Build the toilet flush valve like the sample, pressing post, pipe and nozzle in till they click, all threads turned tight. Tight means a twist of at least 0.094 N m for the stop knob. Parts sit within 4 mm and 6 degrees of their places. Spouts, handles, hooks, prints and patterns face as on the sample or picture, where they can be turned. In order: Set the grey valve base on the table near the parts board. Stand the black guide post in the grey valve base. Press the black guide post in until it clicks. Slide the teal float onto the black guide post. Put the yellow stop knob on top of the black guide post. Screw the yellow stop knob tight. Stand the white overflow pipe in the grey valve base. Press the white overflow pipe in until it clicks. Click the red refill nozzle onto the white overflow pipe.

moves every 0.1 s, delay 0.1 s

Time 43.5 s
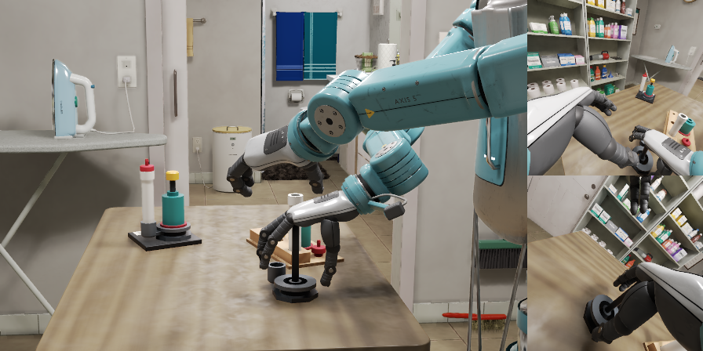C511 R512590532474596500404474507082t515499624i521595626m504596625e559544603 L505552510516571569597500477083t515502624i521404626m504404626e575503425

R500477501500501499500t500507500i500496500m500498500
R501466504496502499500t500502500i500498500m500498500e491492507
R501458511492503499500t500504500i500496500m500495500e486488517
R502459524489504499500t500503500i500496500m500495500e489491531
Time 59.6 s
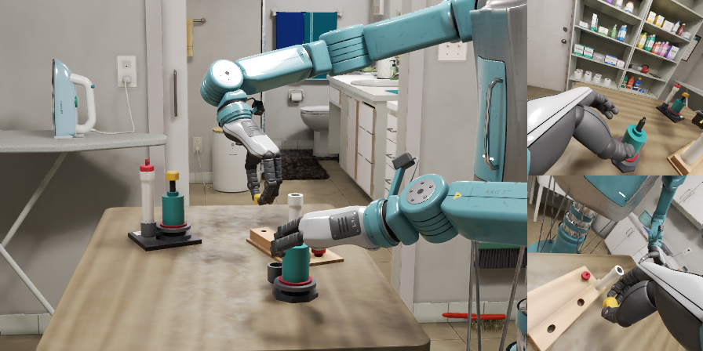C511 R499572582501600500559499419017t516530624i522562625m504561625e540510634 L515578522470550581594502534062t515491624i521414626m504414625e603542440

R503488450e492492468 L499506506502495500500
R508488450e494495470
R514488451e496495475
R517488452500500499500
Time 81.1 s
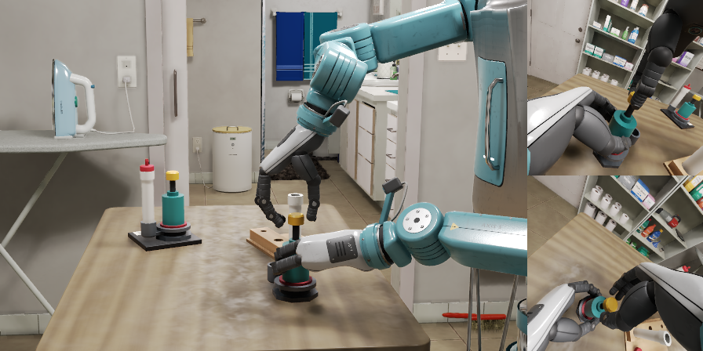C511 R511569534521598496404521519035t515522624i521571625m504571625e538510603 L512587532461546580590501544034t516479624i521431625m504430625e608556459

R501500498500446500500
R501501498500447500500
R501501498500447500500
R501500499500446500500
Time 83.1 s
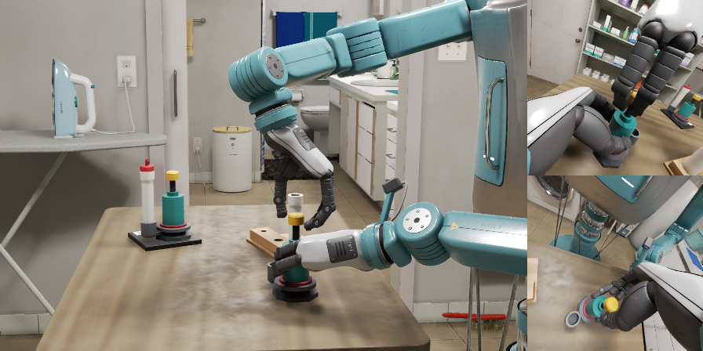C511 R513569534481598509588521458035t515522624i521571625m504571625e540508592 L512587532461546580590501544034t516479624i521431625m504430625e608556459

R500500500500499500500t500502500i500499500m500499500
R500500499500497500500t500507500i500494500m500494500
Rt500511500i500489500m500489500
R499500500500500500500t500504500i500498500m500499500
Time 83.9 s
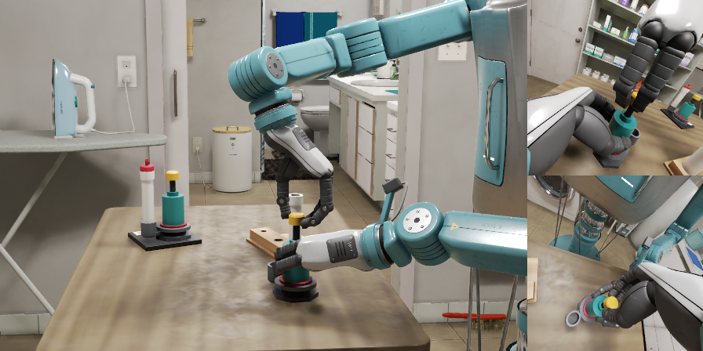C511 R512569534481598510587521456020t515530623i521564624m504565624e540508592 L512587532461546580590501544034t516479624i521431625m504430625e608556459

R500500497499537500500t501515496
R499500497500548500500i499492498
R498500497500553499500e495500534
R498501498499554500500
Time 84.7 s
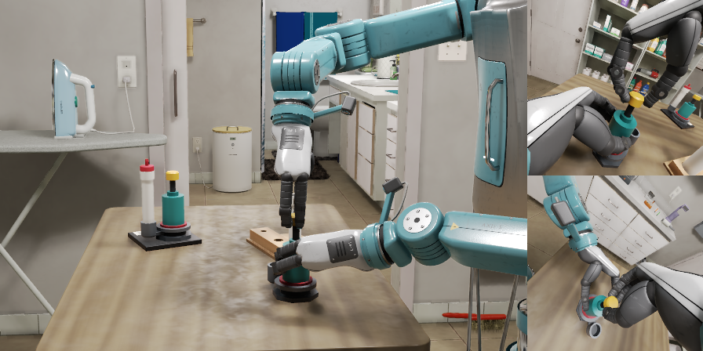C511 R512569533503598521483521404019t515530624i521563624m504564624e536508614 L512587532461546580590501544034t516479624i521431625m504430625e608556459

R496501500499553499500e500497497
R496501501500555500500
R497500501500555500500e504512484
R497501502500555500500
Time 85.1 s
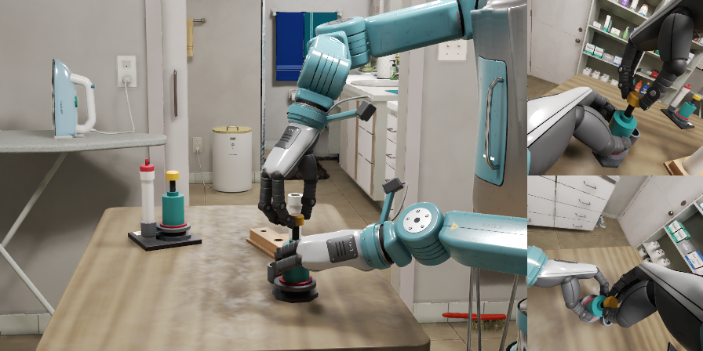C511 R512569533518598511415521451019t515530624i521563624m504564624e536507613 L512587532461546580590501544033t516479624i521431625m504430625e608556459

R497501503500555500500
R498501503501555500500
R498501503501555500500e507504469
R499501503500554500500e507500469
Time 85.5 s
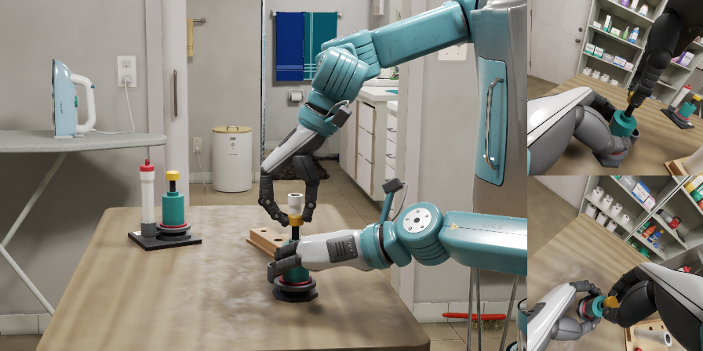C511 R512569533520598494406521528019t515530624i521563624m504564624e539513603 L512587532461546580590501544033t516479624i521431625m504430625e608556459

R500501504500554500500e506494470
R501501504501554500500e507492471
R501500503501545500500e506491475
R501501502500533499500
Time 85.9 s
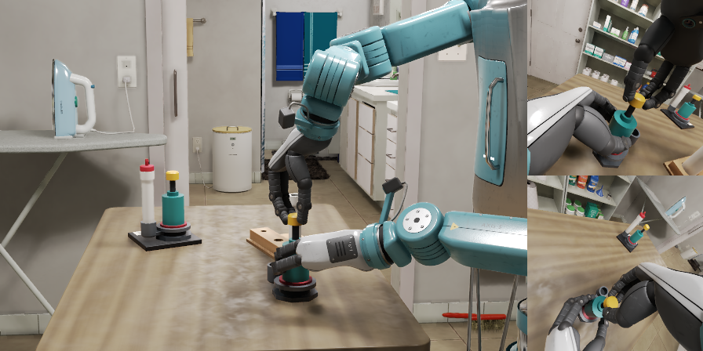C511 R511569534511598483447521582019t515530624i521563624m504564624e542512590 L512586532461546580590501544033t516479624i521431625m504430625e608556459

R500501502500519499500
hold
hold
R500501501500498500500t502513496i500493498
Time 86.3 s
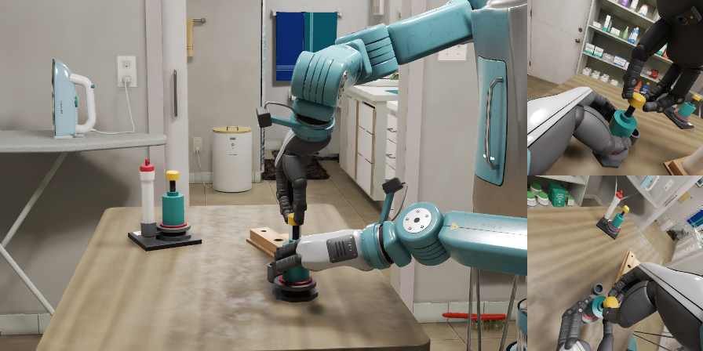C511 R512569534505598480476520595019t515530624i521563624m504564624e544511585 L512586532461546580590501544034t516479624i521431625m504430625e608556459

R500501501500497500500t501505499i500497499m500499500
R499501501499496500500t500499500i500501500m500501500
R499501500499494499500
R499500500500486499500t499499500i500502500m500503500
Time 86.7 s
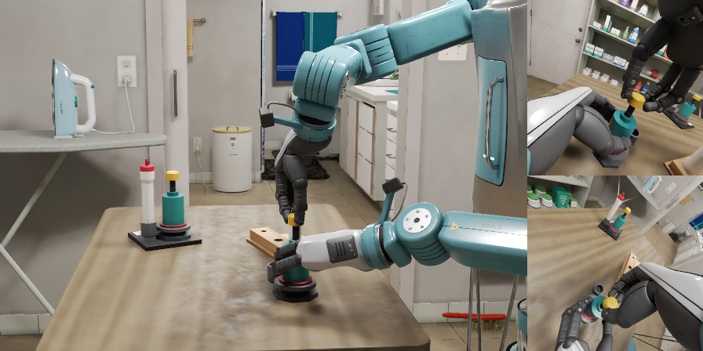C511 R512569534506598480473520594020t516528624i521563624m504564624e543511586 L512587532461546580590501544034t516479624i521431625m504430625e608556459

R498500499500476500500i500503500m500503500
R498501499500463500500t499497499i500504500m500504500e490493521
R498501498500452500500m500502500
R499500498500447499500i500501500e490498530
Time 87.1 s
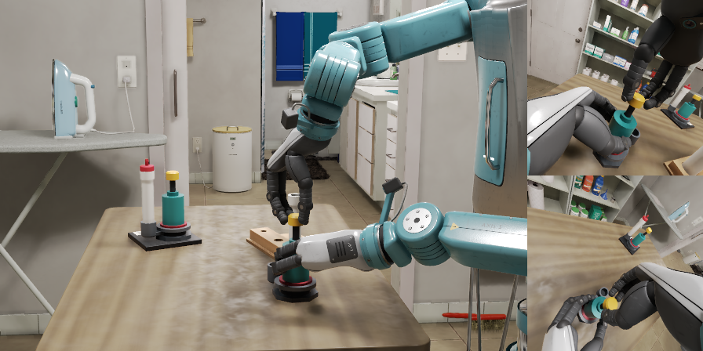C511 R511569534513598485435520574027t515525624i521567624m504568624e541509591 L512587532461546580590501544034t516479624i521431625m504430625e608556459

R500500497499447499500t500499500e494507531
R500500497499447499500t500499501i500502501m500501501
R500500497500447500500t500498501m500502501
R500500498500447500500i500502501m500502501e499506526
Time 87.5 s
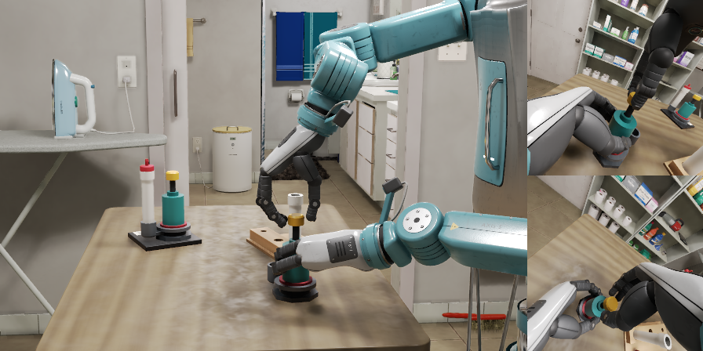C511 R512569533521598499402521506031t515523624i521569625m504569624e538510603 L512587532461546580590501544034t516479624i521431625m504430625e608556459

R501501498500447500500i500502500
R501501499500446500500
R501501499500446500500m500501500
R501500499500447499500
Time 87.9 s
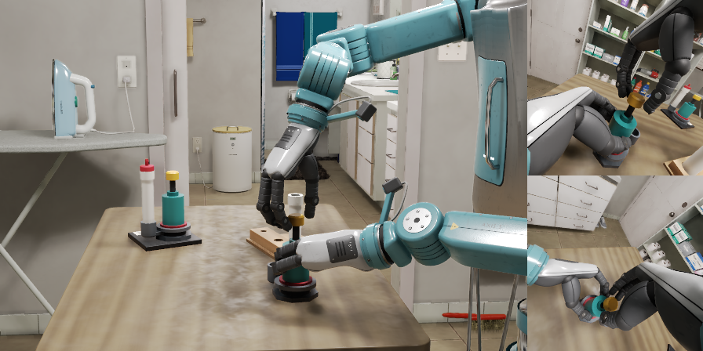C511 R512569533515598515428521434034t515522624i521571625m504570625e537511613 L512587532461546580590501544034t516479624i521431625m504430625e608556459

R501500500500447500500
R502500500500446500500
R502501500500446500500
R502501501500446500500e500497478
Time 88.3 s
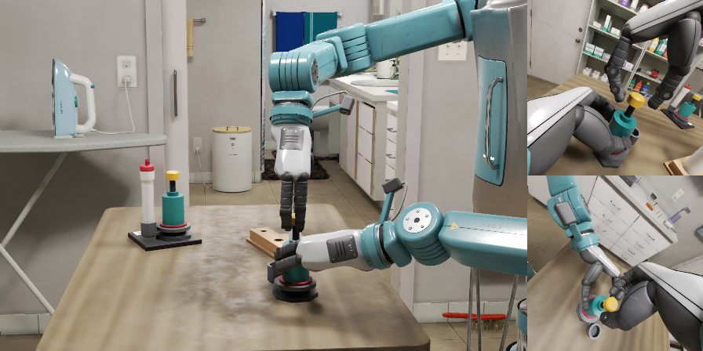C511 R512569533501598521496521402034t515522624i521571625m504571625e537510613 L512587532461546580590501544034t516479624i521431625m504430625e608556459

R502500501500446500500
R501500501500446500500
R501501502500448500500
R501500502500457500500
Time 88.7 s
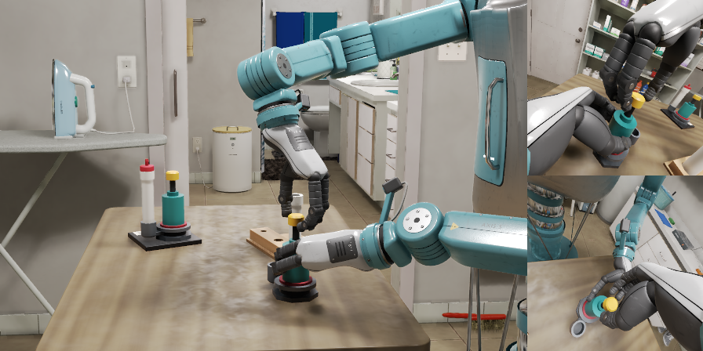C511 R513569534486598515566521428034t515522624i521571625m504571625e538509602 L512587532461546580590501544034t516479624i521431625m504430625e608556459

R500500501500469500500
R500500500500484500500
hold
R499500500500499501500 Lt496481495i499512497
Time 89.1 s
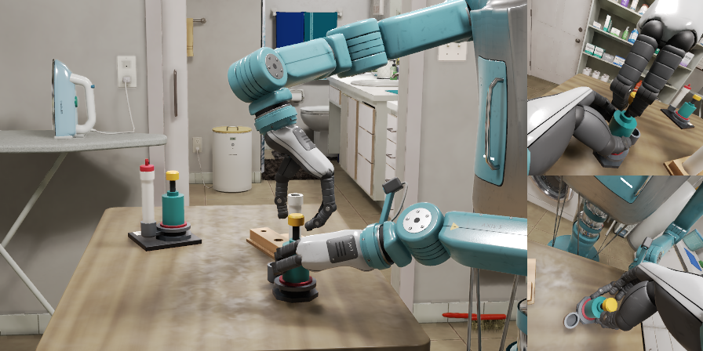C511 R513569534482598508588520458034t515522624i521571625m504571625e540508592 L512587532461546580590501544034t516479624i521431625m504430625e608556459

hold
R499501500
Rt500503500i500498500m500498500 Lt497478495i499514497
R499501500501499500500t500508500i500492500m500492500 Lt497476494i499515496m501508498
R499501500501498500500t500506500i500494500m500495500
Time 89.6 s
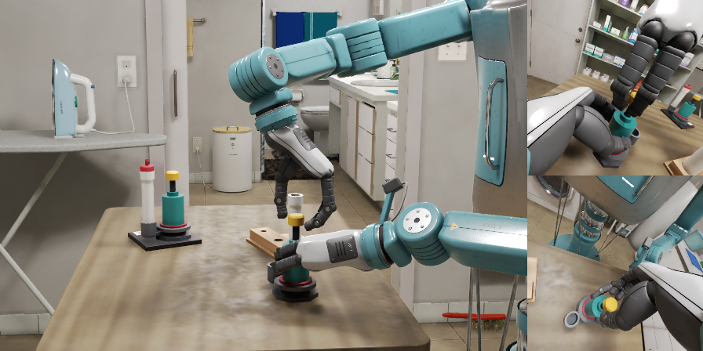C511 R513569534481598508588521458033t515523624i521571625m504571625e540508592 L512587532461546580590501544033t516479624i521431625m504430625e608556459

R499501500t501506499m500499500
Rt501513496i499494498m500499499
R500501500500501500500t502521493i499489496m501495498
R500500499500504500500t502520493
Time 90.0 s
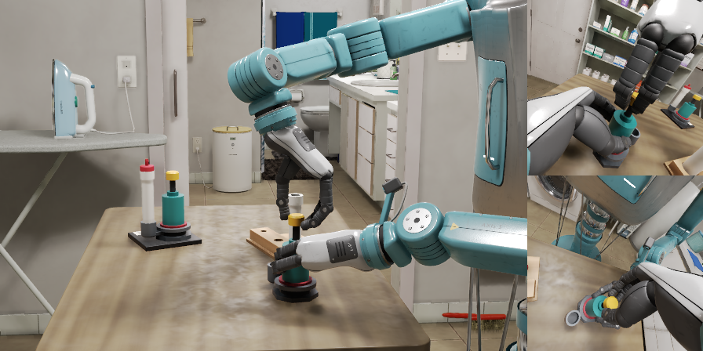C511 R512569534481598509589521460021t515529624i521564625m504566625e541508591 L512587532461546580590501544033t516479624i521431626m505430625e608556459

R500500498500512500500t502520493i500488496m500494498
R500500498500522500500e494501518
R500500498500536500500
R499500497500547500500t502520493
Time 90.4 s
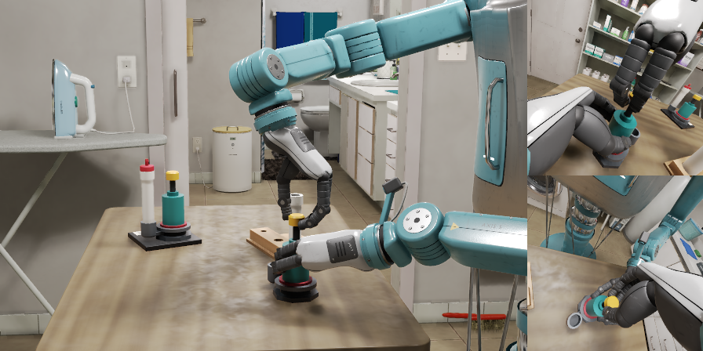C511 R512570534482598512581522445018t515531623i522563624m504564624e539508595 L512587532461546580590501544033t516479624i521431626m505430625e608556459

R498500497499552500500e495501535
R497500498499553500500 L501506500499500499500
R497500498500554500500 L500507500
R497500499500554500500 L500508500
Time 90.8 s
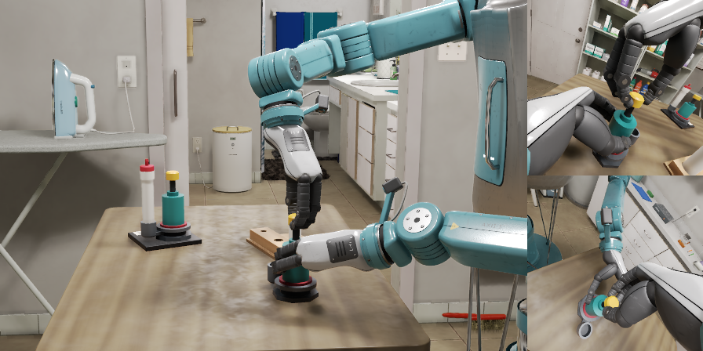C511 R512570534495598521523522405017t516531623i522563624m504564624e537509609 L512587532461546580590501544033t516479624i521431626m505430625e608556459

R496500499499553500500 L500509499
R496500500499553499500 L501510499
R496500500500554499500e499496498 L501511499
R496500501500554500500e499498491 L501512499
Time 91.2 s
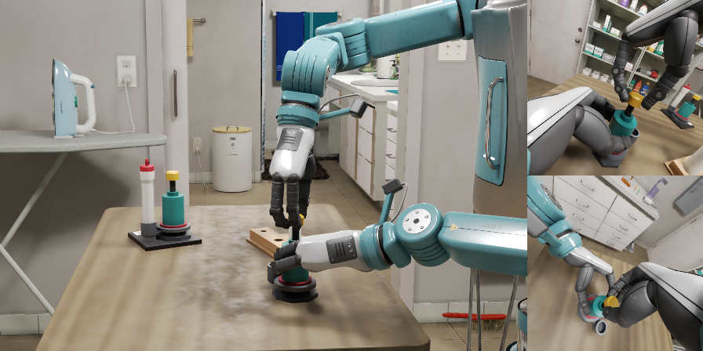C511 R512570533511598518449521416017t515531623i522563624m504564624e537508615 L512587532461546580590501543033t516479624i521431626m506430625e608556459

R496500502500554500500e503509486 Lt501476493i499516495m499508497
R496500503500554500500e506517481
R496500503500554500500e506515476
R497501504501553500500t509519494m501494498e506510474
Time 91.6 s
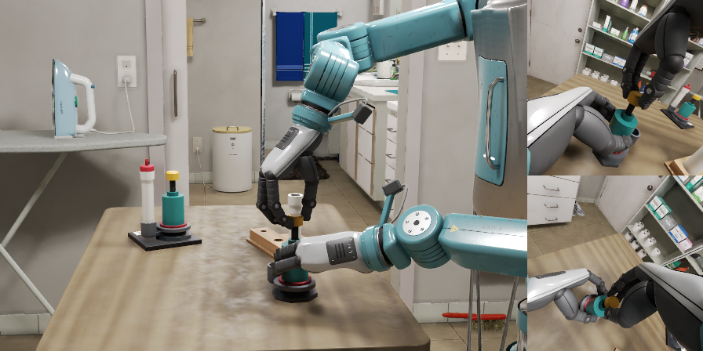C511 R512569533521598504405521477017t510532623i523562624m504565624e538511609 L512587532461545580590502543033t519478624i522430625m505430625e608556459

R498501505501546500500t510520493m501491497e504502476
R499501505501538500500e504500479
R500501504501532499500t505518494i498495499m500488497e505502482
R501501503501530499500t500514495m500487496e505503483
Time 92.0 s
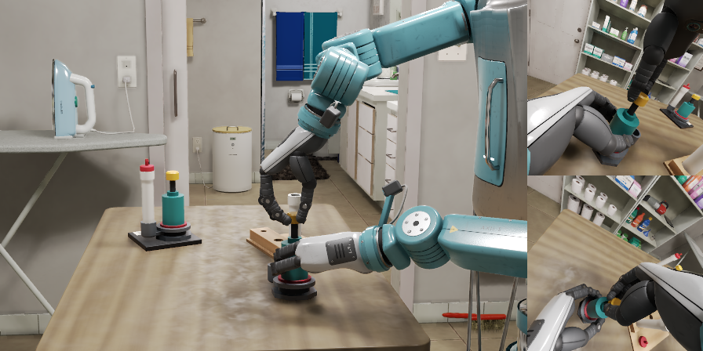C511 R511569533518598490411520541009t518537622i522556622m504566624e540513600 L512587533461545580590502543033t520479624i522431625m505430625e608557460

R501502503501527499500t497513495i499496499m500492498e504500485
R502502503500523498500i500495498m500493498e502496488
R503502502500514498500t497512495i500494498
Rm500492498
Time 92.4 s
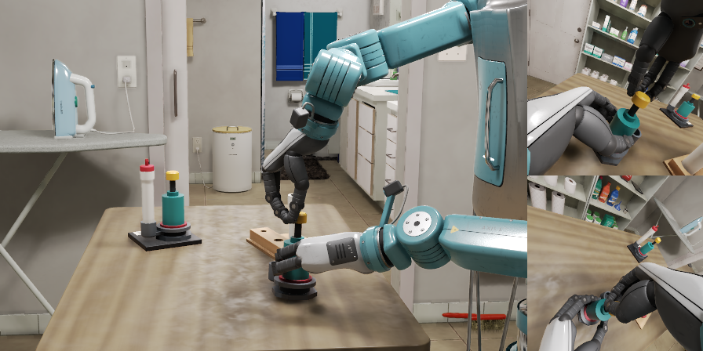C511 R510569534514598485431520569001t520542621i520554622m505562624e541513593 L512587533461545580590502543034t520480624i522432625m505431625e608556460

Rt498511496
Rt498510496
Rt497509497i500495498m500494498
Rt497502499i500501500m500498499
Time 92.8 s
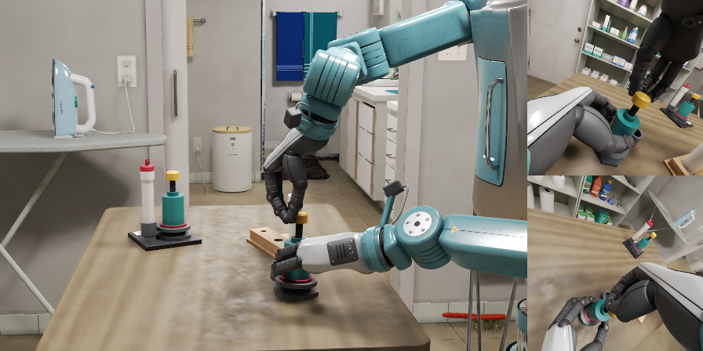C511 R510569534512598484437520575000t520544621i520554623m505561625e541512592 L512587533461545580590502543033t521480624i522432625m505431624e608556460

Rt496489502i500510502m499505500
Rt495480503i501516502m499510501
Rt494478503m499510501
Rt492480502m500506500
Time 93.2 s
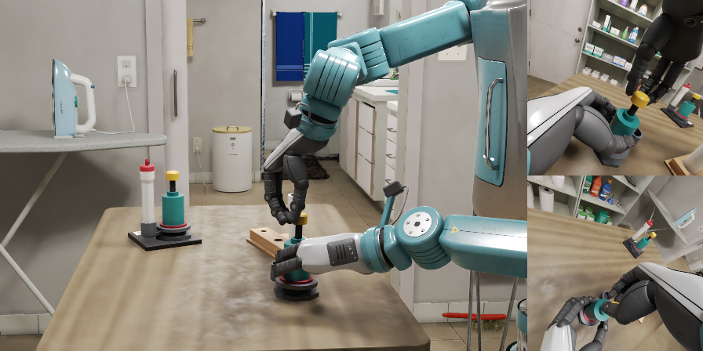C511 R510569534513598484437520575013t521537622i521563624m504566625e541512592 L512588532461546580590501543033t521480624i522432625m505431624e608556459

Rt492487501m500502500
Rt497496500
Rt501503500
hold
R499500500500500500500
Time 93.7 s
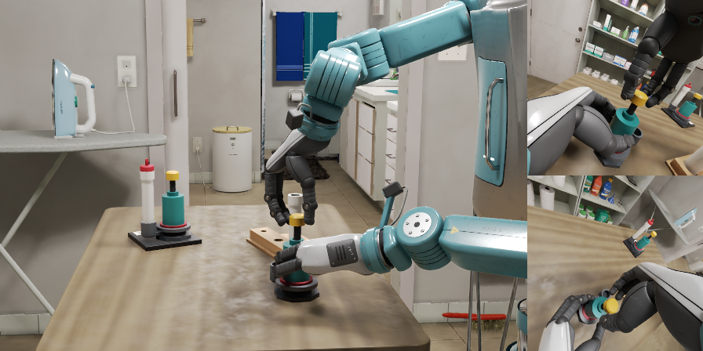C511 R511570534513598484437521575038t514518624i522571625m504572625e541513593 L512588532461546580590501543033t522480624i521432625m505431624e608556459

R499500500500499500500t501502500
R500501499500498500500 Lt495475494
R500501499501495501500
R499500499502491501500
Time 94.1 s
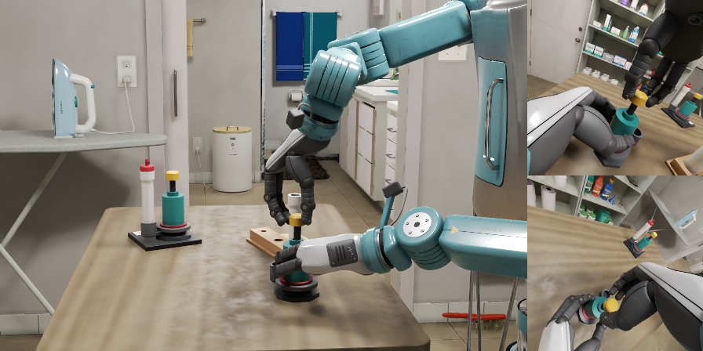C511 R511570534514598484436521574035t515522624i522571625m504572625e541513593 L512588532461546580590501543033t522480624i521432625m505431624e608556459

R499500499502484502500
R500501499503477503500
R500501498503468505500
R500500498502462505500e495501522
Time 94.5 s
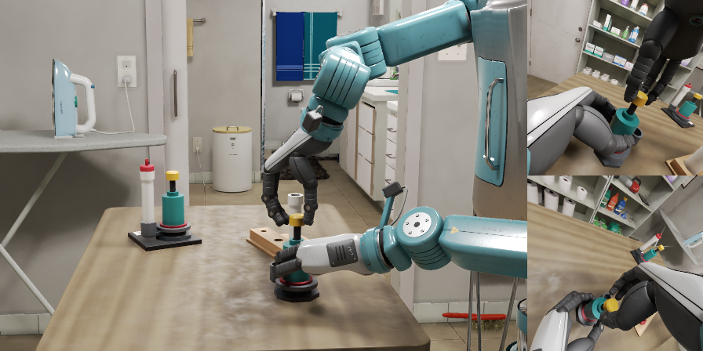C511 R511570534513598489423517562034t515522624i522571625m504572625e540512595 L512588532461546580590501543033t522480624i521432625m505431624e608556459

R500500499501465503500e497508524
R500501499500473501500 Lt494475493
R500501499500485500500
R499500500500495500500
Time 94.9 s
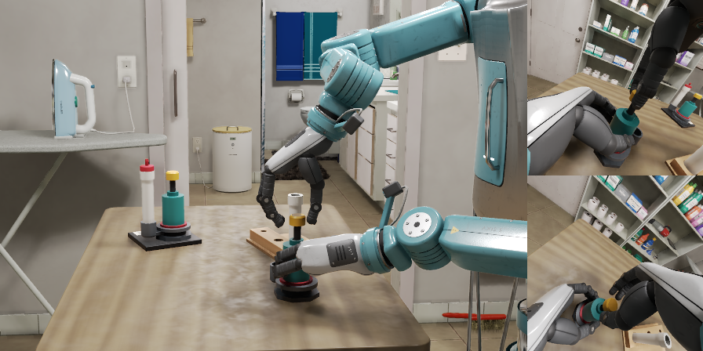C511 R511570534511599498402511517034t515522624i522571625m504572625e539513604 L512588532461546580590501543033t522480624i521432625m505431624e608556459

hold
hold
R501501500500499500500t500503500i500499500m500497500
R501500500500498500500t500505500i500497500m500495500
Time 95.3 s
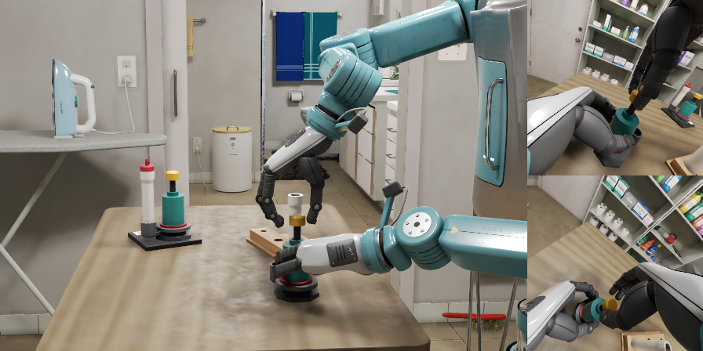C511 R511570534511599499401511509034t515522624i522571625m504572625e538513605 L512588532461546580590501543033t522480624i521432625m505431624e608556459

R501500500m500495500 Lt493475494
R500500500t500504500i500496500m500495500
R500501500500501500500t500504500i500497500m500496500
Rt500499500i500496500
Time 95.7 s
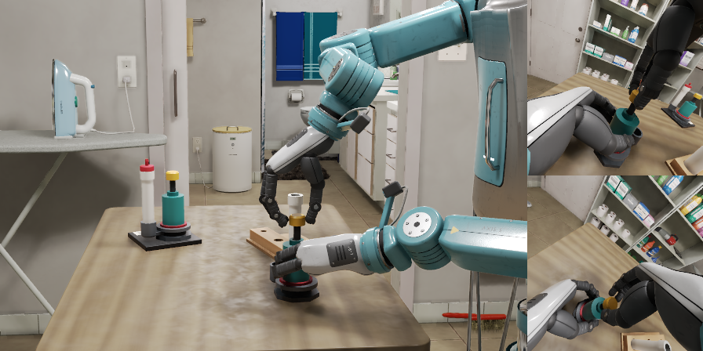C511 R512569534510599499401510507026t515526624i521568625m504567625e538513606 L512588532461546580590501543033t521480624i521432625m505431624e608556459

R499500500500501500500t500503499i499500500m500499500
R499500500500503500500t501510497i499497499m500498499
R499501500500509500500t501518495i499492497m500496498
R499501500500515500500t502522492i500488496m500494497
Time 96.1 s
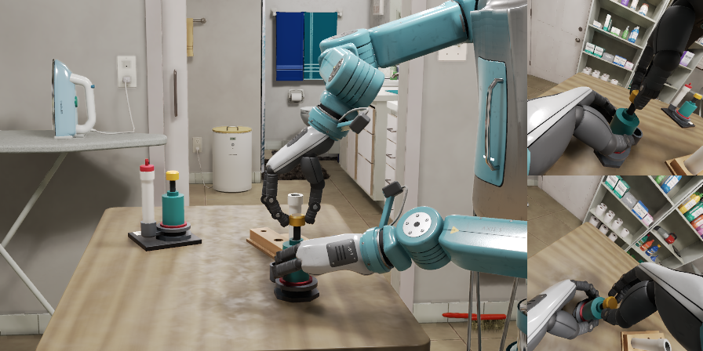C511 R512569534510599499401510509021t515528624i521565625m504563625e538513605 L512588532461546580590501543033t521480624i521432625m505431624e608556459

R498500501500519500500t502521493
R498500501500521500500t503521493m501493498
R498500501500520500500i499490497
R499500501500516500500t506521493
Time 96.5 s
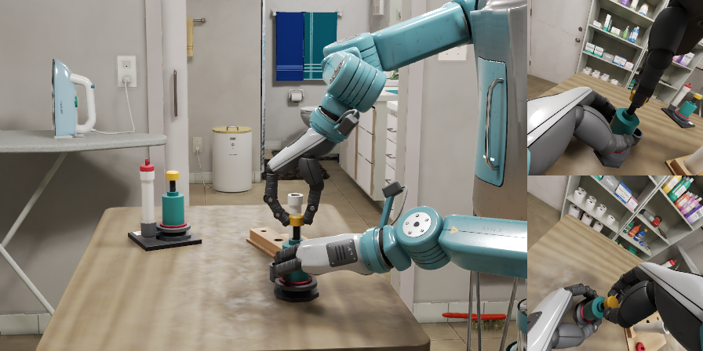C511 R512570534510599496407510534017t513531623i522562624m504563624e540515600 L512588532461546580590501543033t521480624i521432625m505431625e608556459

R499500501500510500500t507519494i499492498m500494498 Lt492476493
Rt507517495i499493498
Rt508516495i499494498m500495498
Rt508514496i499495498
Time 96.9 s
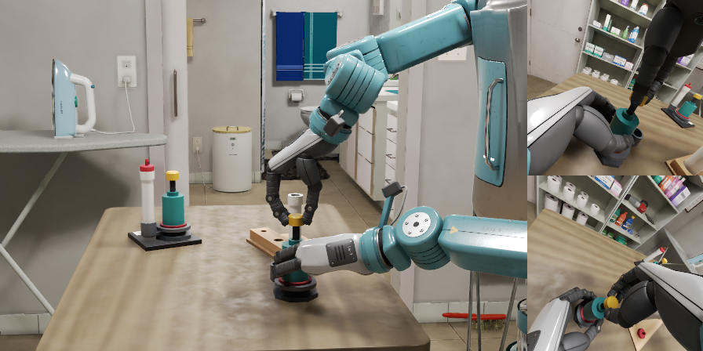C511 R512570534509599494413510548017t512531624i522562624m504563625e541516596 L512588532461546580590501543033t521479624i521431625m505431625e608556459

Rt507513497i499496499m500496499
hold
R500500500500502499500t507513496i498494498 L501508500
R499500500500509499500m500496498
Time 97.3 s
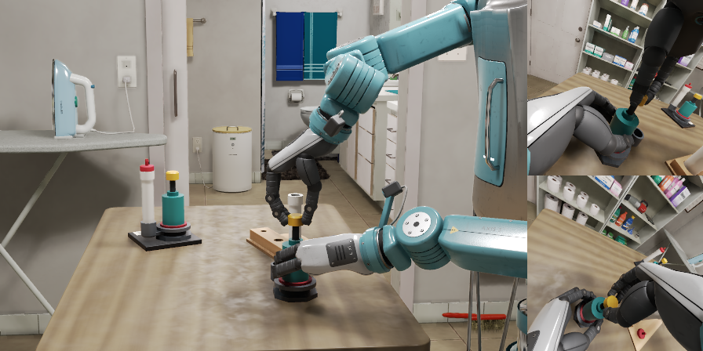C511 R512570534509599494413510548017t514531624i522563625m504563625e541516597 L512588532461546580590501543033t521479624i521431625m505431625e608556459

R499501500500515500500t506511497i499495499 L501509500
R499501500500518500500t506510497i499496499e503496486 L501510499
R500500500500517500500t505512496i499494498e501491486 L501510499
R500500500500511499500t505514496m501495498 Lt496476494
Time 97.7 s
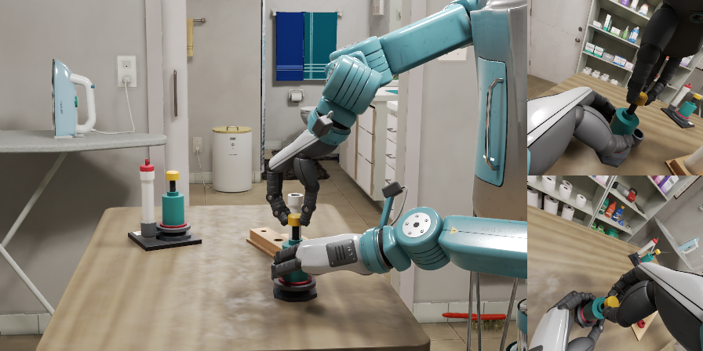C511 R512570534508599493423510563017t515531624i521563624m504564625e542516592 L512588532461545580590501543033t521479624i521431625m505431625e608557460

Ri499494498m501494498
Rt505515496i499493498m501493498
Rt505515495i499492498
Rt503511496i499494498m500495498
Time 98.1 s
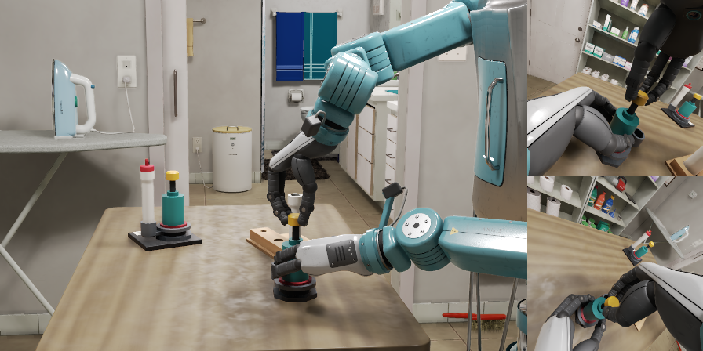C511 R512570534507599492430511570017t516532624i521563624m504564625e543514590 L512588532461545580590501543033t522479624i522431625m505431625e608557460

R500500500500499500500t501503499i500498499m500498499
R500500500500497500500t500499500i500501500m500501500
R500500500500496500500t500499500i500502500
R500501500500497500500t500498500i500502500m500502500
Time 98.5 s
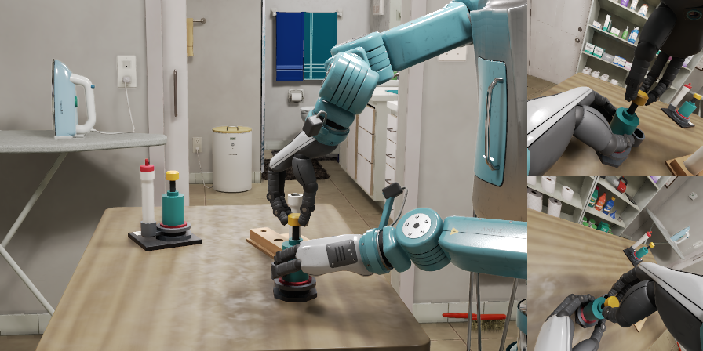C511 R512570534507599492429510569018t516531624i522563624m504565625e543514591 L512588532461545580590501543033t522479624i522431625m505431625e608557460

R499501500500497500500t500498500i500502500m500502500
R499498500t500493500i499507500m500507500
R499490500t500490501i499512501m500509500
R500483503499499501500i500508501m500507500e494490508
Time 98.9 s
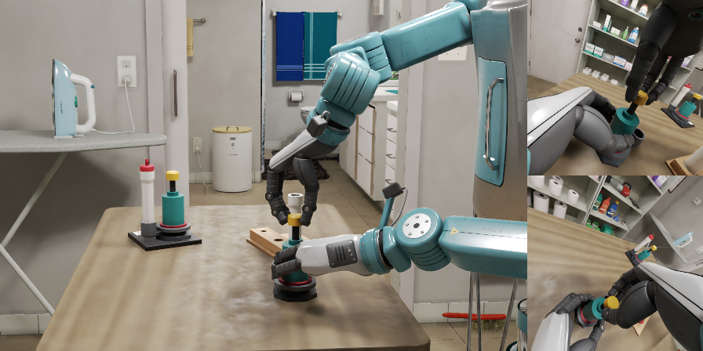C511 R512569534507599493425510566026t515527624i522567624m504569625e542514592 L512588532461545580590501543033t522479624i522431625m505431625e608557460

R502481519494497505500t500495500e486486534
R504482536490495508500e485490559
R505488547488494509500e491498572
R506494551488494510500e500502575
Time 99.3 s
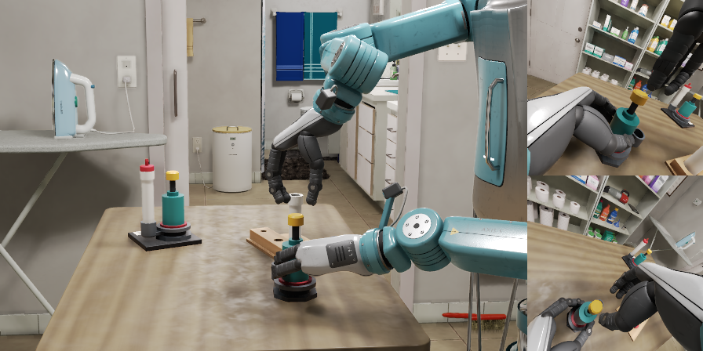C511 R513561541501599485422510562041t515519624i521575625m504575625e538510605 L512588532461545580590501543033t522480624i522431625m505431625e608557460

R506497553488495510500e508503576
R507498553488495509500e517502576
R507500553488494509500e528504576
R505504550488494511500e540508574
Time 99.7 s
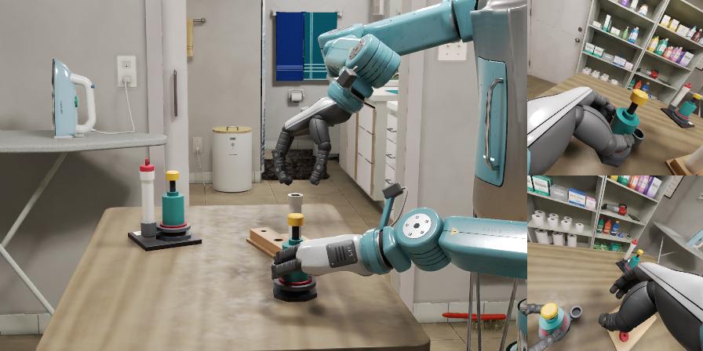C511 R515559563488594467416508553042t515519624i522575625m504575625e541511638 L512588532461545580590501543033t522479624i522431625m505431625e608557460

R502518539485494513500
R499529526485493513500
R498529512489494509500
R497521501493497506500
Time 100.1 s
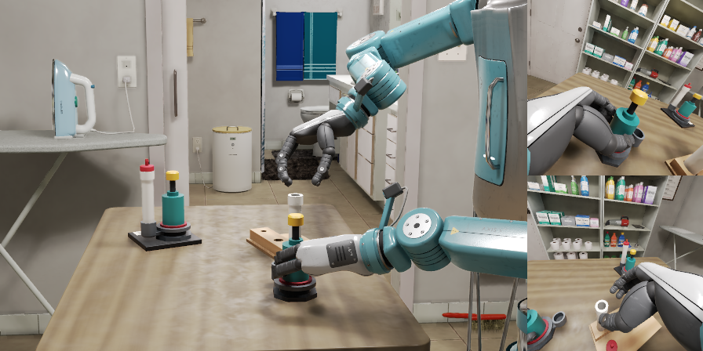C511 R516565579476581447410502544042t515519624i522575625m504575625e560516665 L512588532461545580590501543033t522479624i522431625m505431625e608556460

R498512497
hold
hold
R498501499
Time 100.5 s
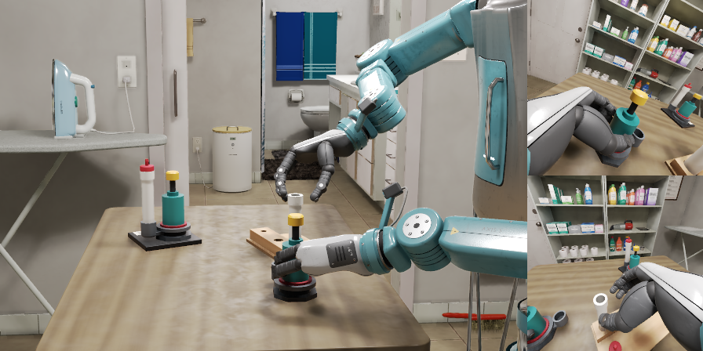C511 R516570579473576441409500541042t515519624i522575625m504575625e564520667 L512588532461545580590501543033t522479624i522431625m505431625e608556460

R497506495t500505500i500495500m500495500
R495511491
R495514490i500495500m500495500e492506489
R495512491t500503500i500495500m500495500e492505490
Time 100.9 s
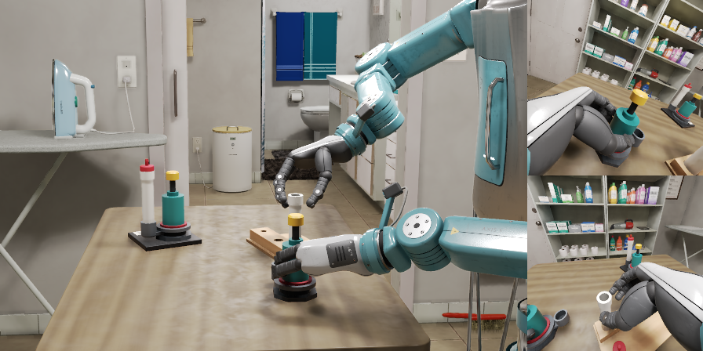C511 R514573576473576441409500541033t515523624i522571625m504571625e563522665 L512588532461545580590501543033t522479624i522431625m505431625e608556460

R496507494t500503500i500495500m500495500e496504494
R498503498t500503500i500495500m500495500
R500501500501499500500t500503500i500495500m500495500
Rt500503500i500495500m500495500
